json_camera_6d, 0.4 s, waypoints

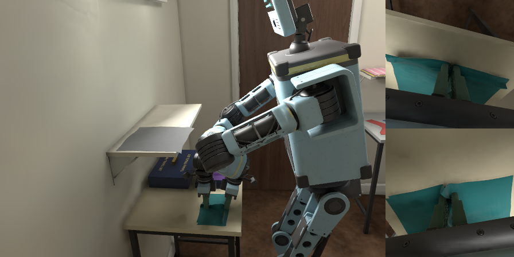R 59 329 1213, 7 94 34, 17 -34 92, 9. L 146 326 1199, -17 91 38, -17 36 -92, 8. Base. Camera 751, -8 -93 -35
{"right": {"position": [0.059, 0.329, 1.213], "rotation": [-0.982, 0.010, 0.190, 0.175, -0.343, 0.923], "gripper": 0.009}, "left": {"position": [0.146, 0.326, 1.199], "rotation": [0.971, 0.221, -0.091, -0.167, 0.355, -0.920], "gripper": 0.008}, "base": [0.000, 0.000, 0.000]}

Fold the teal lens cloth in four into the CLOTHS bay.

{"right": {"position": [0.058, 0.315, 1.208], "rotation": [-0.983, -0.013, 0.182, 0.175, -0.348, 0.921], "gripper": 0.007}, "left": {"position": [0.145, 0.313, 1.194], "rotation": [0.968, 0.237, -0.085, -0.167, 0.354, -0.920], "gripper": 0.006}, "base": [0.000, 0.000, 0.000]}
